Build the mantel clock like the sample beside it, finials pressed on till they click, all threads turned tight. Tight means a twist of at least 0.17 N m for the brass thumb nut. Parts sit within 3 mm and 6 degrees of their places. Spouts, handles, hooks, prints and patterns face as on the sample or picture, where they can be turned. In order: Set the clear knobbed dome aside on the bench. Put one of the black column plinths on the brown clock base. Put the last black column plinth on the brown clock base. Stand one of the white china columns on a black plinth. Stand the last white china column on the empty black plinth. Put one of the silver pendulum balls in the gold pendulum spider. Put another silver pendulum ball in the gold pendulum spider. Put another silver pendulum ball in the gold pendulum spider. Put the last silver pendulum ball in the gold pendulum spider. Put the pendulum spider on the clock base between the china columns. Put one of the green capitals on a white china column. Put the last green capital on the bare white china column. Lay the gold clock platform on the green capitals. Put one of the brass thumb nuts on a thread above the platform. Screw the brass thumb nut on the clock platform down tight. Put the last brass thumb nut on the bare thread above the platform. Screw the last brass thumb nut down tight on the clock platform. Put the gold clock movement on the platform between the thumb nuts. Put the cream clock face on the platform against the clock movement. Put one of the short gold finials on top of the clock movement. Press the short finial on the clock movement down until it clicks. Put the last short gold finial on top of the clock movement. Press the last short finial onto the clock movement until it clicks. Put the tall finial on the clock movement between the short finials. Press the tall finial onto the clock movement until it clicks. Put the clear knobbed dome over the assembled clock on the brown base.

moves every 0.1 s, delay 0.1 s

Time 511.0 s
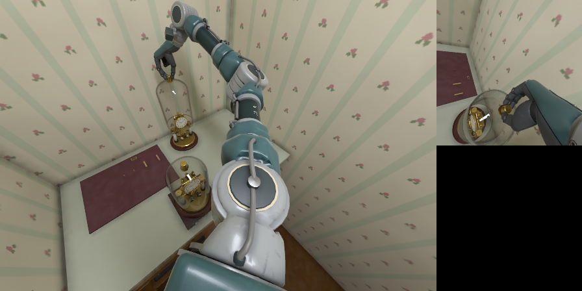C549 R437570415500600500402500520013t515532624i524560626m506560625r489543556l478542551e514551355 E427549

hold
hold
R500499496
R499501495
R498504495
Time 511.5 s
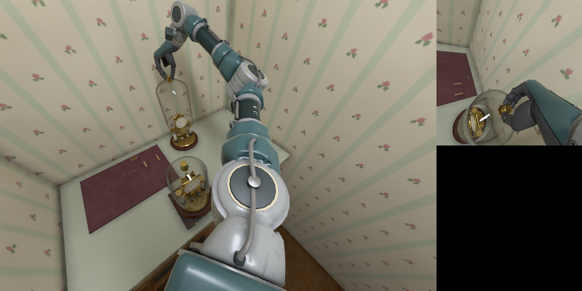C549 R437570414500600500402500520013t515532624i524560626m506560625r489543556l478542551e514551355 E427549

R499506497
R500510497
R501514498
R501520498
R501523498
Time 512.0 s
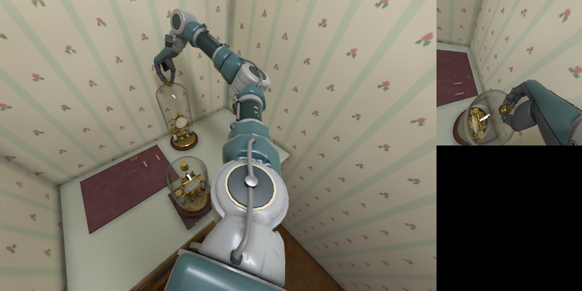C549 R436575413500600500402500520013t515532624i524560626m506560625r489543556l478542551e516552355 E427549

R501524497
R501523498
R501524498
R501524498
R501523498
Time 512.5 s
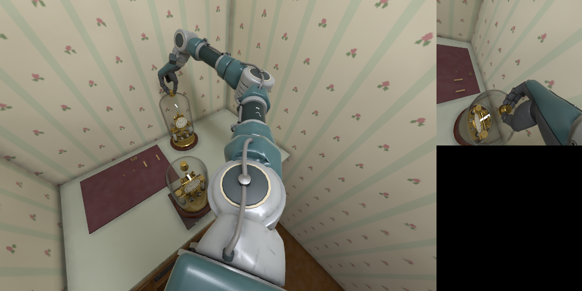C549 R436589414500600500402500520013t515532624i524560626m506560625r489543556l478542551e520554354 E427549

R502521498
R501517498
R501512498
R501505498
Rt503518494
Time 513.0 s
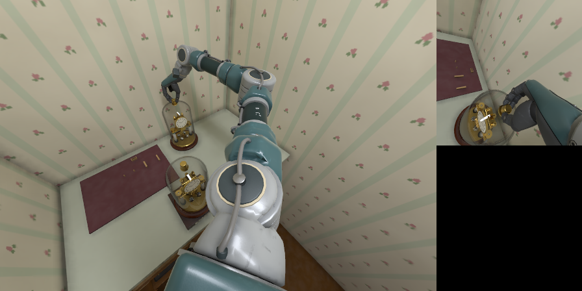C549 R436600414500600500402500520013t515532624i524560626m506560625r489543556l478542551e521555354 E427549

hold
hold
R500498497
R499499497500501500500
R499500498
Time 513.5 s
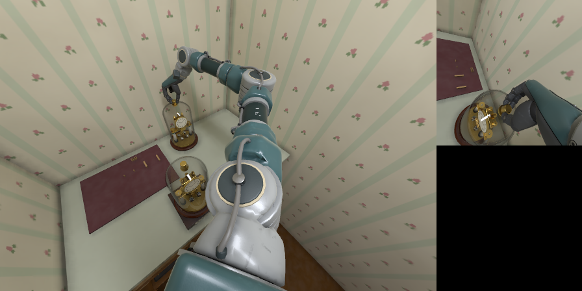C549 R436600414500600500402500520013t515532624i524560626m506560625r489543556l478542551e521555354 E427549

R499502498
R500503498
R501504498
R501504498
R501504498
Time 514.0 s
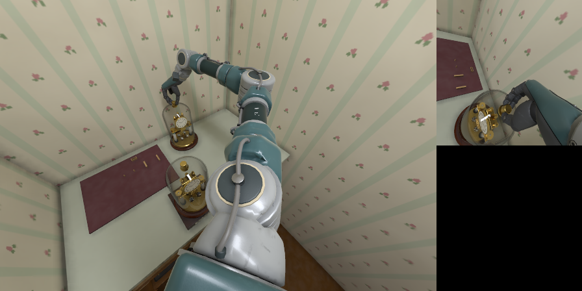C549 R436602413500600500402500520013t515532624i524560626m506560625r489543556l478542551e521555354 E427549

R501503498
R501503498
R500498498500500500500
hold
hold
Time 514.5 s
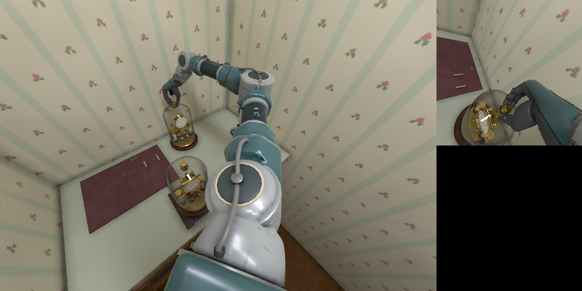C549 R436604414499600500402499521013t514532624i524560626m506560625r489543556l478542551e520555355 E427549

hold
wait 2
Rt504517495
R501500497500500499500t502508498i499495499m500497499
Rt499500500i500501500m500501500
Rt500499500
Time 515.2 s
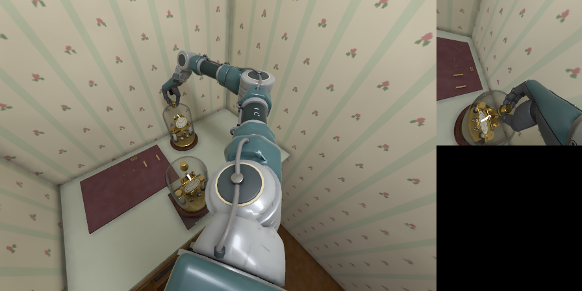C549 R436603414500600500402500521014t515532624i524560626m506560625r489543556l478542551e521555354 E427549

Rt500499500i500502500m500502500
Rt500498500i500502500m500502500
Rt500497500i500503500m500503500
Rt501496500i500506500m500505500r500499502l500500502
Rt501498500i500505500m500505500r500498506l501498505
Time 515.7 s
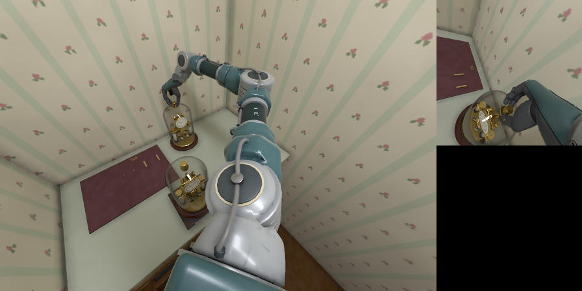C549 R436604414500600500402500521020t514528625i524563626m506564625r489543556l478542551e520555354 E427549

Rm500503500r500498504l501497506
Rr500498506l501499503
R501499499m500499500r500499505l500500502
Ri500499499l500500502
hold
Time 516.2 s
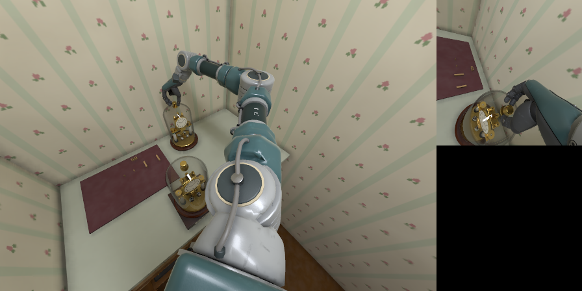C549 R436604414500600500402500521027t515526625i524568626m506568625r490540563l478540556e520555355 E427549

Rr500500501
Rl501500501
R501499500
R501499502
R501499502l500499501
hold
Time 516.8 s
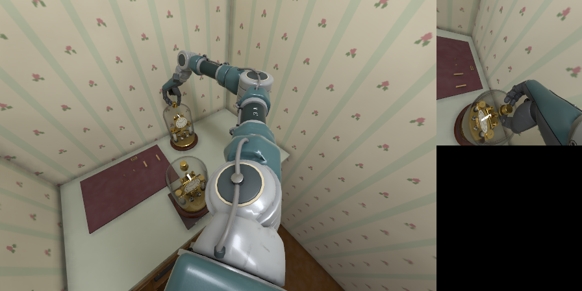C549 R436604415500600500402500521026t515526625i524567625m506567625r490540566l479540559e520555355 E427549

hold
Rt500501500i500501500
Rt500506500i500496500m501495500
hold
Rt500505500m500495500
Rt500501500i500496500m500495500
Rm499500500
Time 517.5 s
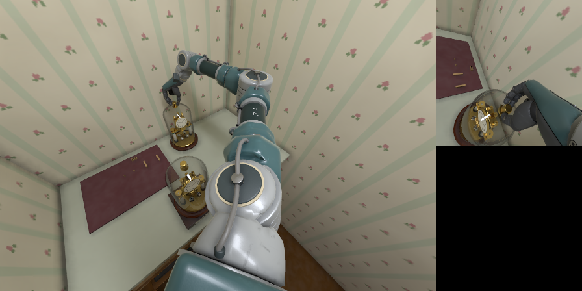C549 R436604415500600500402500521017t515531625i524563625m506563625r490540566l478539560e520555355 E427549

Ri500496500
Rt501507498i499499499m500497498
Rt501514496i499497499m500493498r500500497l501501498
Rt501513496m500494498
Rt501513496i499495498m500494498r500500497l501501497
Rt501513496r500500497l501500498
Rl501500498
Rr500500497l500500498
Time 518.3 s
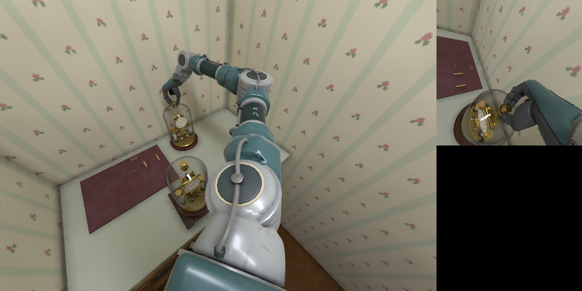C549 R436604415500600500402500521014t515532624i524562625m506562625r490540562l479540556e520555355 E427549

Rm500493498l500500498
Rr500501497l500500498
R500498499
R500497498r500501497l500501498
R501496498
R503496497
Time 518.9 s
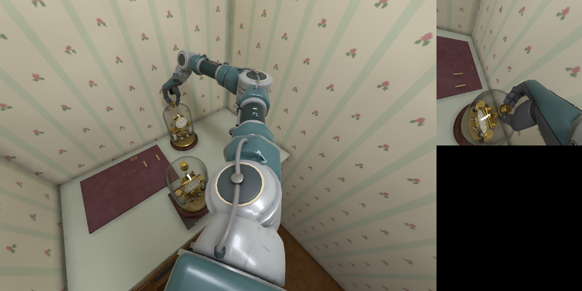C549 R436604415500600500402501521014t515532624i524562625m507561626r490541557l478540552e519555355 E427549

Rt501515495i499494498m499492496r500501499l500501499
Rt501517495i499493498m499491496
Rt501518494i499492498r500502499
hold
Rm500491496
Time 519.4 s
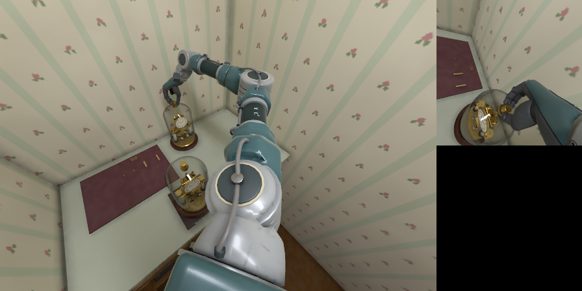C549 R436603415500600500402500521013t515533624i524562625m506561625r490543556l478542551e520555354 E427549

hold
hold
R501499499
R501501499t501515495i499494498m499492496
R501502498t501512497i499495499m499493497
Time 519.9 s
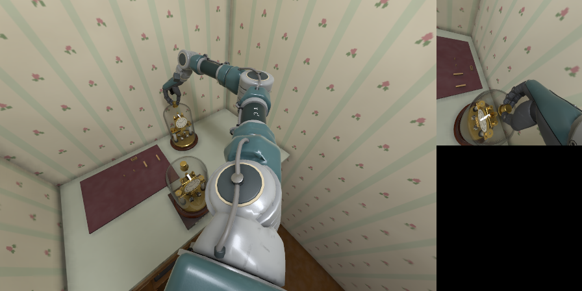C549 R436603415500600500402500521013t515533624i524561625m506561625r490543556l478542551e520555354 E427549

Rt501512496
hold
Rt500515495i499494498
Rt500516495m500493497
Rt500508498i499497499m500496499
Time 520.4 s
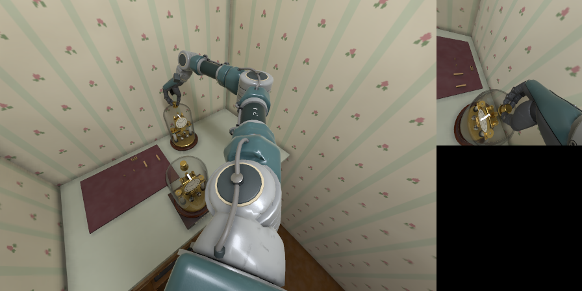C549 R436604415500600500402500521013t515532624i524561625m505561625r490543556l478542551e520555355 E427549

Rt501500500i500501500m500501500
Rt500499500
Rt500498500i500502500m500502500
Ri500502500m500502500
Rt500497500i500504500m500504500
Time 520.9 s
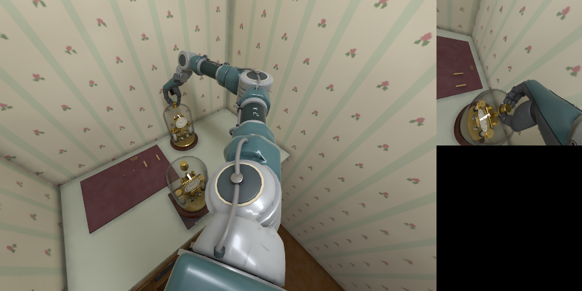C549 R436604415500600500402500521018t516530625i524563625m506562625r490543556l478542551e520555355 E427549

Rt499496500i500504500m500505500r500499502l501499503
Rr500498506l500499503
Rm501502500r500499504l501498506
Rr500499503
Rr500498504l500500503
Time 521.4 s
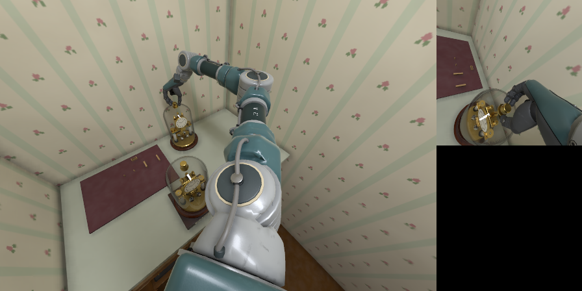C549 R436604415500600500402500521027t515526625i524568625m506568625r490541561l478540556e520555355 E427549

Rl500500502
Rr500499503l500500502
Rr500500502
hold
R500494498t500495500i500506500m500506500r500501501
R501487498t500489500i500512500m500512500
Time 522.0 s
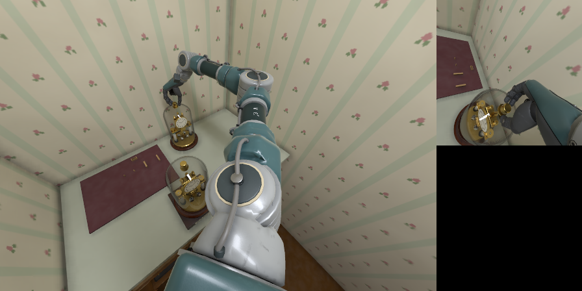C549 R436604415500600500402500521027t515525625i524568625m507568625r490540565l478539559e520555355 E427549

R502475498t500484500i500516500m500516500
R505464497t500483500i500516500m500516500
R516459494
R531461491
R541468489
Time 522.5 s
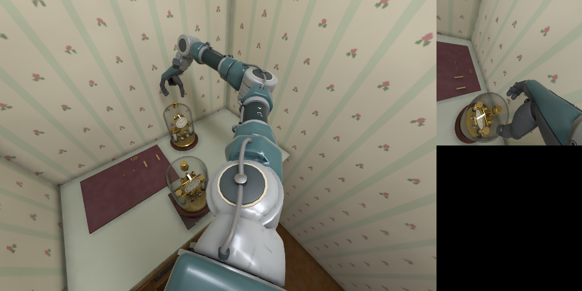C549 R440589414500600500402500521068t515505625i524588625m507588625r490540566l478539559e522554354 E427549

R543475489
R536483490
R526489493
R514495495500499500500
R506498497
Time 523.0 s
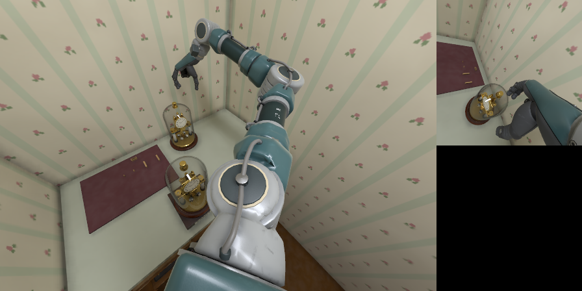C549 R458579411500600500402500521070t515504625i524589625m507589625r490540566l478539559e536550350 E427549

hold
hold
hold
R500499498
hold
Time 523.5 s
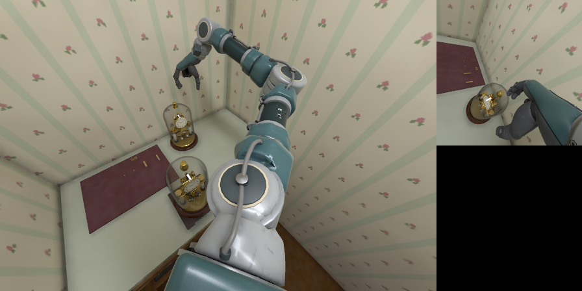C549 R458579410500600500402500520070t515504625i524589625m507589625r490540566l478539559e537550349 E427549

hold
hold
hold
hold
hold
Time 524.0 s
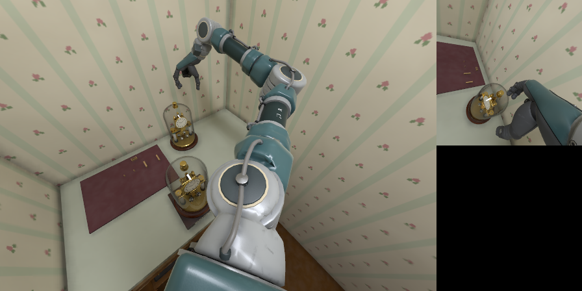C549 R458579410500600500402500520070t515504625i524589625m507589625r490540566l478539559e537550349 E427549

done
